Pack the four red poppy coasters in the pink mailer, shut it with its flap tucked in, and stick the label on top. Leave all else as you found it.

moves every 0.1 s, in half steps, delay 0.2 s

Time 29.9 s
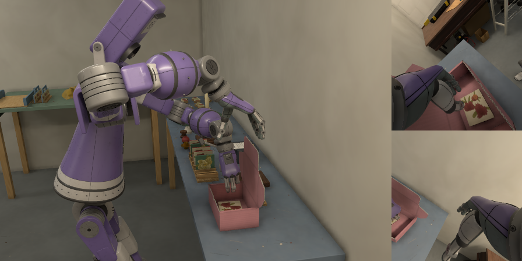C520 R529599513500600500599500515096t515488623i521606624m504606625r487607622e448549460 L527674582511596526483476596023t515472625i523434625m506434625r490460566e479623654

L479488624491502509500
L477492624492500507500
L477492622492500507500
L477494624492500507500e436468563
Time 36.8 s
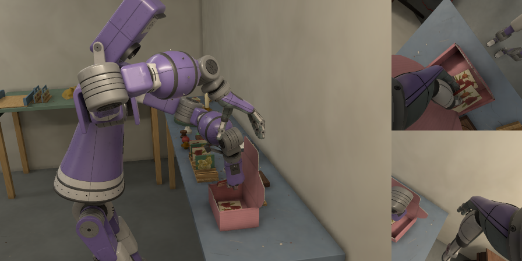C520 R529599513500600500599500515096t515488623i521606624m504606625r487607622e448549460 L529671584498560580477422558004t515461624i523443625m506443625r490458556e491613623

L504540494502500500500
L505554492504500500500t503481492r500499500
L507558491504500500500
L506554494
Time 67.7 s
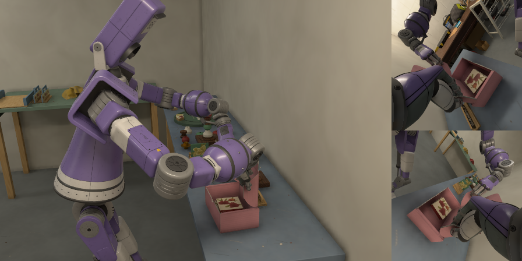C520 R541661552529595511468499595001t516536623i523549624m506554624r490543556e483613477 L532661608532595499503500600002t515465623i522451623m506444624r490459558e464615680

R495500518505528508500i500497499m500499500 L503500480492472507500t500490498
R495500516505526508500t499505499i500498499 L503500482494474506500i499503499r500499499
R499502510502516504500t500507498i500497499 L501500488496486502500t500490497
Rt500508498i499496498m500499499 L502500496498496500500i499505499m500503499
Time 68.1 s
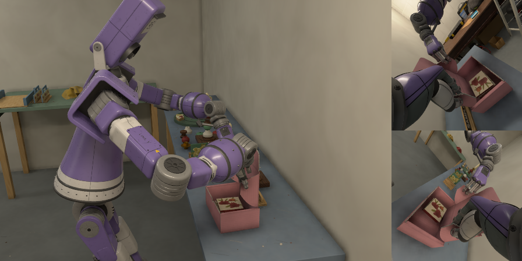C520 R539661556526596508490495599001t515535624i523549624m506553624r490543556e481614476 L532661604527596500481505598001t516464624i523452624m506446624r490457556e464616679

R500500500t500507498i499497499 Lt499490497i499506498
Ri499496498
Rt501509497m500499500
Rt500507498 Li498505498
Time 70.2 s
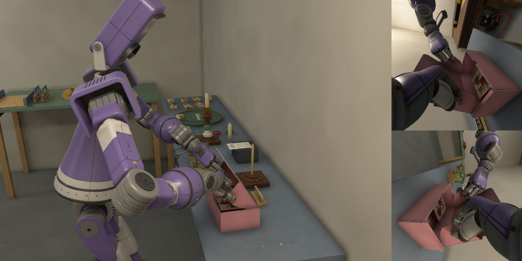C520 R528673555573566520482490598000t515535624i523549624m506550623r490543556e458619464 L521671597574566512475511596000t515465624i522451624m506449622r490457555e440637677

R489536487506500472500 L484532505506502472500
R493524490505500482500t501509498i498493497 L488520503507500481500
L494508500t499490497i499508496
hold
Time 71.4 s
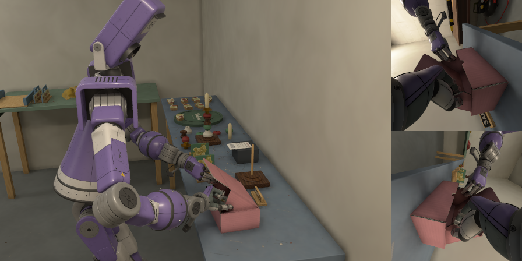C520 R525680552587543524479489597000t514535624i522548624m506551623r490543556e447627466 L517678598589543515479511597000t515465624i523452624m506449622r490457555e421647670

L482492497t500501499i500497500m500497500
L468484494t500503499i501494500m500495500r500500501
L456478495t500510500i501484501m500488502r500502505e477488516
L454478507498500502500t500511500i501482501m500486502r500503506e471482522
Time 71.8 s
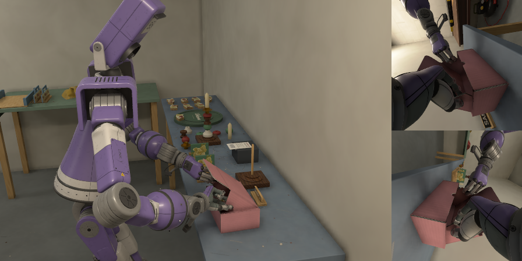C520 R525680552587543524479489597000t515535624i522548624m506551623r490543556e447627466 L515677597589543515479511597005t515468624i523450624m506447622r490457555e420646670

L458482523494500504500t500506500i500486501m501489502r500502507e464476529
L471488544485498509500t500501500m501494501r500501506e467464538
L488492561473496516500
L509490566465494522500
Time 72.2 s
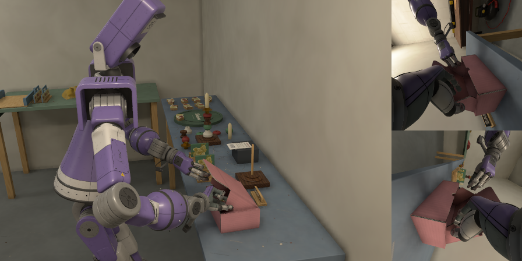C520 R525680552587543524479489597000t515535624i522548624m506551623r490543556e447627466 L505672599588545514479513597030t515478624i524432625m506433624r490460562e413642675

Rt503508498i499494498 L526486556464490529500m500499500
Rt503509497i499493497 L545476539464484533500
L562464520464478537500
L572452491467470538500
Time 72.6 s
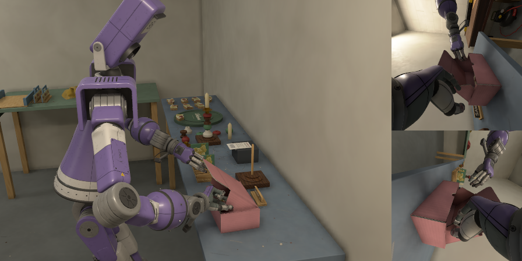C520 R525680552587543524479489597000t515535624i523548624m506551623r490543556e447627466 L505670611579561505470531590032t515477624i524430625m507430625r490460565e412632685

L572444463469464540500
L565436433471458538500
L550436414474454534500e613568390
L527436402476446528500e606570356
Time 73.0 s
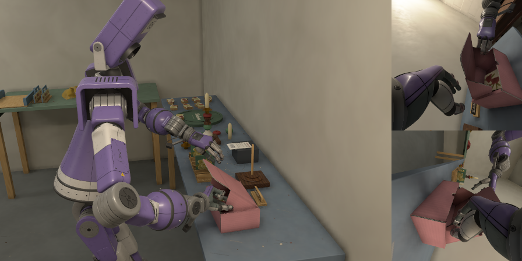C520 R525680552587543524479489597000t515535624i524547624m506551623r490543556e447627466 L519661610557582501442540571032t515477624i524430625m507430625r490460566e430632685

L505442399479444518500e585562338
L477452405478444508500e549552338
L456460415476444498500e518542350
L443478436477450490500e484534387
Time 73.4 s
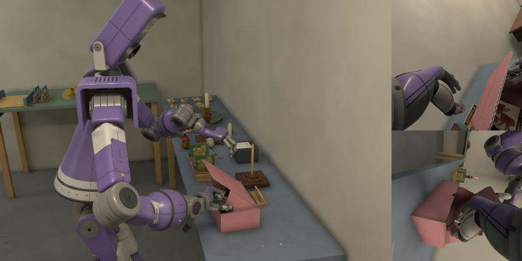C520 R525680552587544524479489597000t515535624i524547624m506551623r490543556e447627466 L525648590538592503413535535032t515477624i524430625m507430625r490460566e452646656

Rt502508498i498495498m500499500 L441498456479460487500e461528427
Rt502510498 L446512474483470485500
Rt502507498i498497498m500500501 L457520485485478487500
Ri498496498 L473516492491488493500
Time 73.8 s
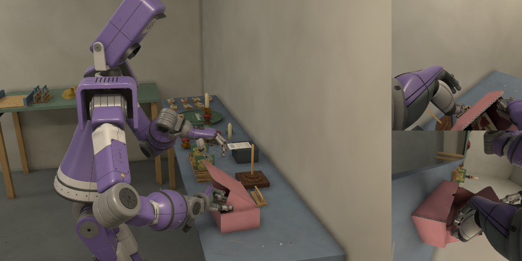C520 R525680552587543524479489597000t515535624i523547624m506551623r490543556e447627466 L514642575542591500409542495032t515477624i524430625m507430625r490460566e451654631

Rt502508497m500499499
Rt502507498 L500502500500500500500
Rt502506499 L502500502
hold
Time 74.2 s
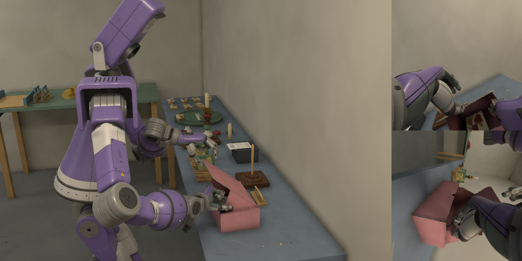C520 R525680552587543524479489597000t515535624i522549624m506551624r490543556e447627466 L508645572548588499413547483032t515477624i524430625m507430625r490460566e444657628

hold
Lt500501501i500497501
Lt500508502i499489503m500494502r500501505
Lt500520501i498479502m499482502r499498526
Lt500529499i497471498m498472501r498472551
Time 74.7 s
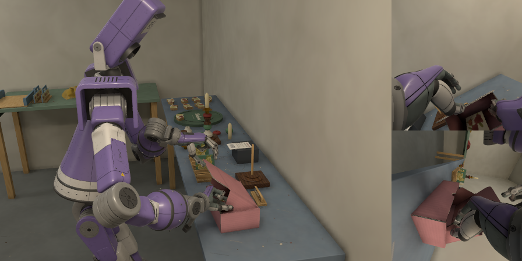C520 R525680552587544524479489597000t515535624i522548624m506551623r490543556e447627466 L509645573548588499413547483034t515478625i524429626m507430625r490460566e444657628

Lt500527497m498476500r498443549
Li499485497m498481498r499443528
Lr499461506
Lr500482498
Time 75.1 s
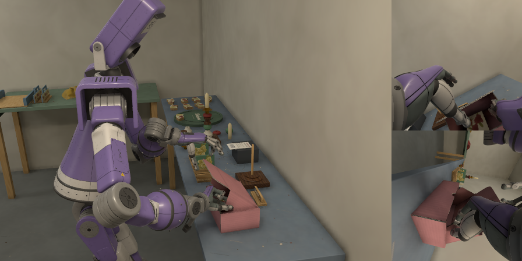C520 R525680552587544524479489597000t515535624i522548624m506551623r490543556e447627466 L509645573548588499413547483093t515508624i521399625m505401627r488422622e444657628

Lr500491498
Rt502508498 L502506500500500504500
Rt502509497i499494498m500498499 L504522502497500514500
Rt502510497 L508540503494498526500
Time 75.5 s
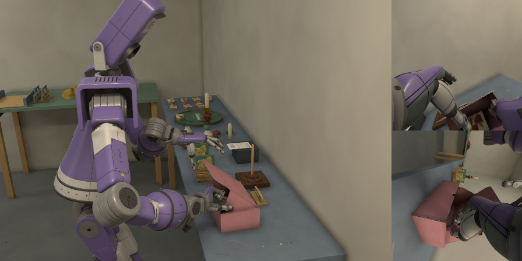C520 R525680552587544524479489597000t515535624i522548624m506551623r490543556e447627466 L509645573547588499413547483096t515512623i521394624m504394625r488394622e444657628

Ri499493497m500497499 L512554503493498537500
L514558503493500539500e503500490
L510554503492500533500e506498494
L506544502494500525500
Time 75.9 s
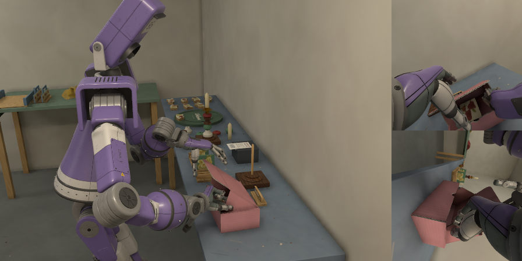C520 R525680552587544524479489597000t515535624i523548625m506551623r490543556e447627466 L510653573531595496406530481096t515512623i521394624m504394625r488394621e443657626

L498534500497500514500
L496522500
hold
L498502500
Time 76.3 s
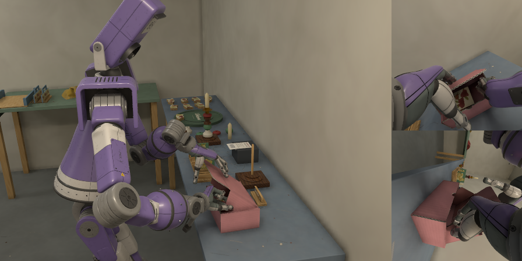C520 R525680552587544524479489597000t515535624i524548624m506551624r490543556e447627466 L510663573512599492403510480096t515512623i521394624m504394625r488394621e443657625

Rt503509498m500498499
Rt503510497
Rt502506498i498496498m500499499
R498500500t500501500i500499500m500499500
R496498500t500499500i500501500m500501500
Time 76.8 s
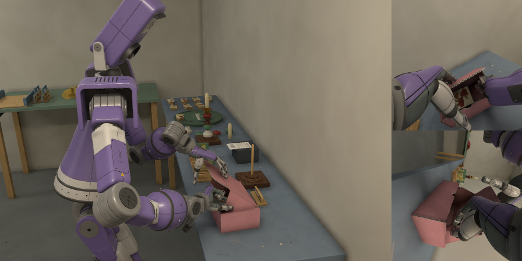C520 R525680552587543524479489597000t515535624i523548624m506551624r490543556e447627466 L510665573512599492403510480096t515512623i521394624m504393625r488394621e442657626

Rt500499500i500501500m500502500 Lm501501500
R496498498t500499500i500502500m500503500
R490494497t500498500i500503500m500503500
R477490494t500493500i501511501m500509501r500499503
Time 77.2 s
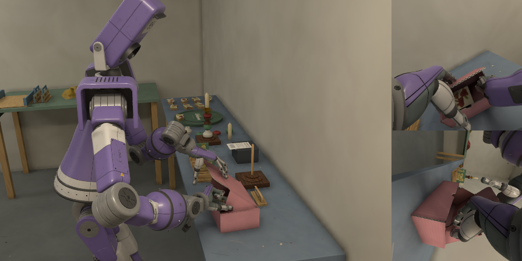C520 R524680552587544524479489597002t515533625i523549625m506552624r490543556e446627466 L510665573512599492403510480096t515512623i521394624m504393625r488394621e442657626

R463482491t500488500i501518501m500515501r500499505 Lm500501501
R457478483t500485500i501521501m500519502r500499505 L498504498500500502500
R460478471t500483500i500520500m500519501r500499506 L494510498499500508500
R471482456i499516500m500514500r500499505 L490522497497500518500
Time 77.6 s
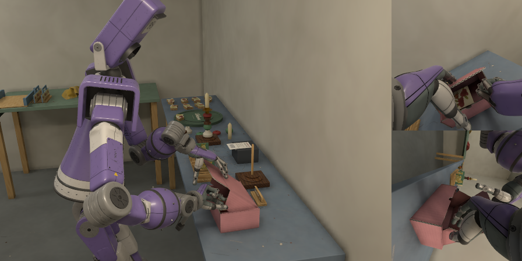C520 R518677550587544524479489597024t515524625i524563625m506564625r490542559e441625464 L510665573512599492403510480096t515512623i521394624m504393625r488394621e442657626

R492490438500502500500t500494500r500499504 L488534497494500526500
R513494431496506506500t500499500m500504500 L490540497492500533500
R530492436491512517500 L496540500492500533500m499502500
R547486457488520529500r500500501 L500534502494500528500
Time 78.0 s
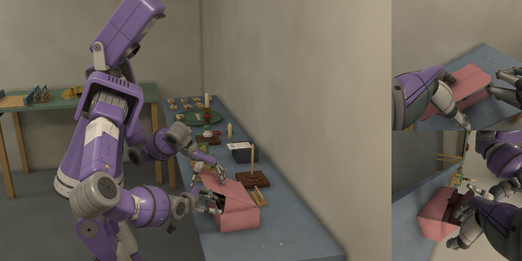C520 R514674539587545522480489597056t515511625i524582626m507581625r490541565e436615458 L507670572497599489402495480096t515512623i521394624m504393625r488393621e441658624

R569482479485528543500 L502520502
R582478500488532551500e550540523 Lm499504501
R586476526492528551500e558592552
R584480548495522546500e574624587
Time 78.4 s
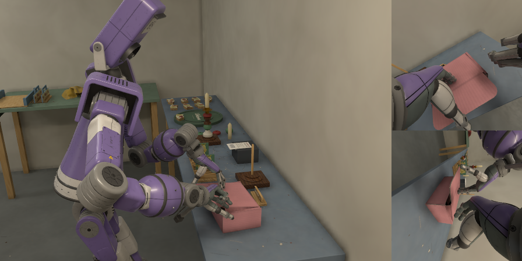C520 R525671530575567503499496600056t515511625i523582626m506582625r490541566e442609456 L506675572482597485404480480096t515512623i521394624m504393625r488393621e442657621

R581488572495518548500e607616619
R575496593494514551500e632572631
R570508609490512551500 Lm500501500
R558522612488512551500
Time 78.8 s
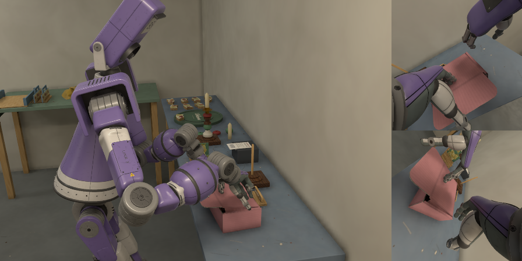C520 R542669543544589491516502599056t515511625i523582626m506582625r490541566e459631473 L506675572482597486404480480096t515512623i521394624m504395626r488393621e442657621

R545532599485512547500 Lm500499500
R532542584485510545500
R518550551490508531500
R504552522495504514500 Lm500498500
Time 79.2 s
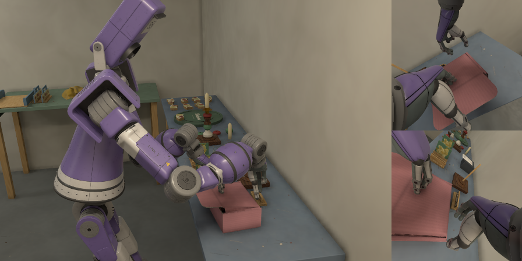C520 R553675565507598479520519596056t515511625i523582626m506582625r490541566e487634505 L506675572482597486404480480096t515512623i521394624m504396626r488393621e442657621

R498534502498502504500
hold
R502502498 Lm500498499
hold
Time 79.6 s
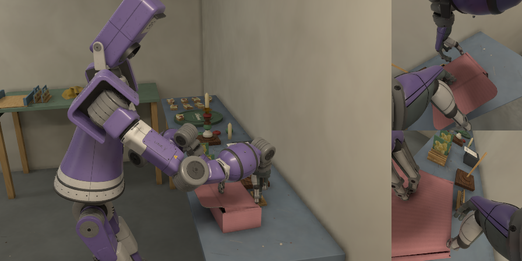C520 R553683570495597476520525595056t515511625i523582626m506582625r490541566e493632518 L506675572482597486404480480096t515512623i521394624m504395626r488393621e442657621

hold
R500500500
L506506500500498500500
R496502502500496500500 L520516501502496496500m501499501
R492504503500494500500 L528524502503494488500m501499501
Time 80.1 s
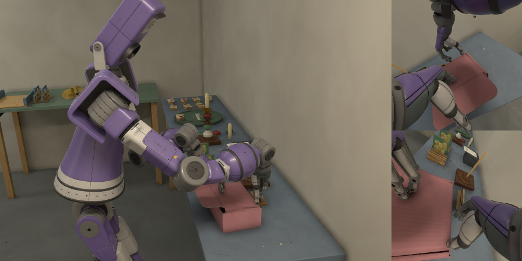C520 R553684570495597476520525595056t515511625i523582626m506582625r490541566e493632518 L506675572482597485404480480096t515512623i521394624m504393625r488393621e442657621

R492506501 L526526504504496478500
R496506498500498500500 L516524505506498472500
R498506500 L506524502508500467500e474508530
R498504500 L500524500510500465500
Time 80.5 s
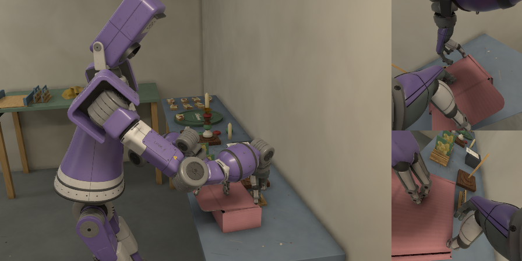C520 R552684570496597476518525595056t515511625i523582626m506582625r490541566e492633517 L512679573492599487403489477096t515512623i521394624m505394626r488393621e441657622

L496520500509500463500m499500500
L492516499507500463500
L486514497508500465500
L484516495510500465500t500497501
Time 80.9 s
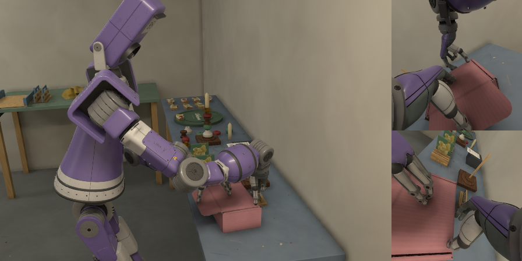C520 R552685570496597476517525595057t514511625i523582626m506582625r490541566e492633517 L513683573514599493404513476096t515514622i521394624m505393626r488393621e435659628

Rt502501499 L484520497509500463500
L488522497508500465500e479500516
L492526499508500469500t500502499e489500511
L500522500506500477500t500503499
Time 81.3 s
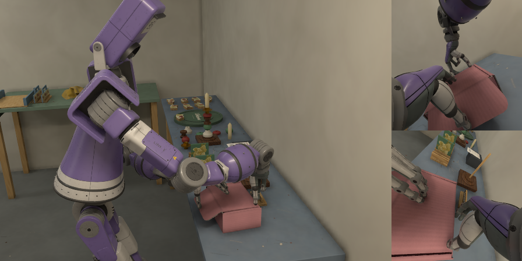C520 R552685570496597475517525595057t514511624i523582626m506582625r490541566e492633517 L511685573543590500412542478096t515510624i521394624m504393626r488393621e427660631

L502516502503500486500
R500500500498500502500t502502501 L508502503t500501500
R500500502492502503500 L510486503500500498500t500498500
R500498504490502501500 L512474503500500502500
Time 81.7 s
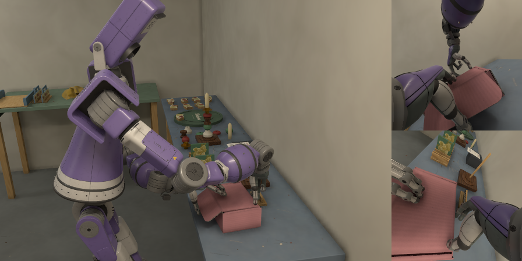C520 R551685570496597475517525595057t515511624i523582626m506582625r490541566e492633517 L510689572558582503420557481096t515514622i521394624m504393626r488393621e425660632

R498498504490502503500t499500500i501499500 L518470505498500506500t501495501
R498498504488502503500t499499500 L523470506499500508500t500494502
R498498504488502503500 L527472508499498508500t500493502
R496498502488500503500i502497500 L531474510498498506500t500492503
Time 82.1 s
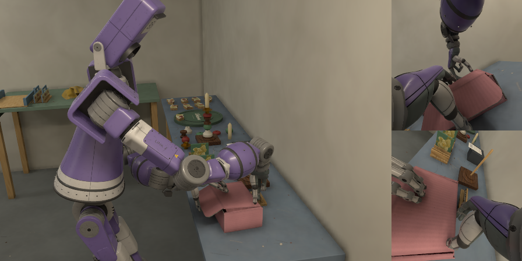C520 R552684570494595469518531593056t516512625i522584625m506582625r490541566e494632520 L513685573556583503419556481096t515515621i521394624m504393626r488393621e427660632

R496498502488500503500 L535476510498500506500t500490503
R496500504488500505500i503496500 L535478508498500504500t500490503
R496500504490500505500 L535482508t500492502e530494500
R496500502492500503500i502496500 L535488510498498502500
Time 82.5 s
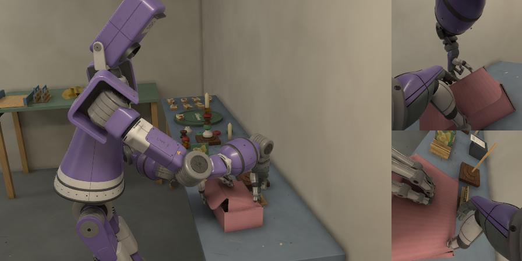C520 R552684570493592461519539590057t515512624i523584625m506582625r490541566e495630523 L518680574551586502416551480096t515513622i521394624m504393626r488393621e431660632

R498500502492500503500 L537494509498500506500t501497500
R498500502492500503500i501496500 L531496508498500506500t501499500
L516498505
hold
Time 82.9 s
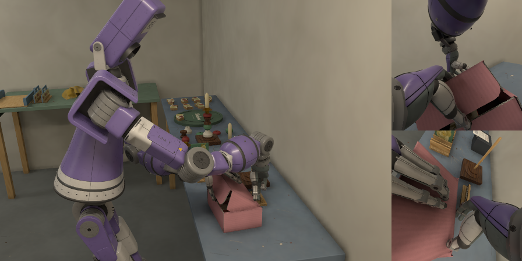C520 R552683571490589455519546587057t515511624i524583626m506582625r490541566e497628526 L525677576549587501415548480096t515509623i521394624m504393626r488393621e436658632

Ri501497499
hold
Lt500497500
Ri500498500
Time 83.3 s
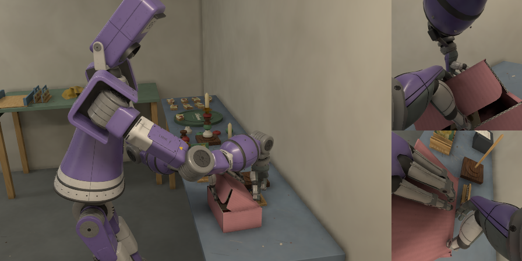C520 R552683571490588454519547586056t515511624i524581625m506582625r490541566e497628527 L527677577548588501414547479096t516511623i521394624m504393626r488393621e438658631

Ri500499500 Lt499494502i500505501m500506499r500506500
L500500500500500502500i500511501m500512500r500512500
L498502500498502504500t499495502i500512501m500512500r500512500
L498500500498502504500t500496501i500512500m500512500r500512500
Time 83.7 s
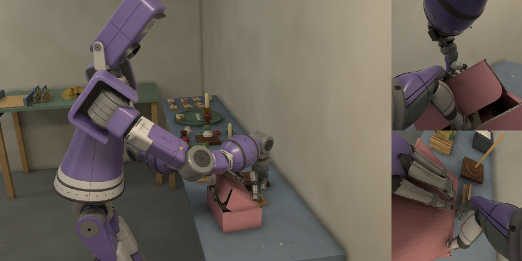C520 R552683571490588454519548586056t515511624i524581625m506582625r490541566e497628527 L527677577548588501414547479096t516509623i521395625m504395625r488395621e438658631

Ri500500501 L498500500500500504500t500494501i500499500m500498500r500503500
L498502500498500506500t500490502i500498501m500497500
L498502500498502506500t500485502i500500501m500498500
L498502500498500506500t500485502i499504501
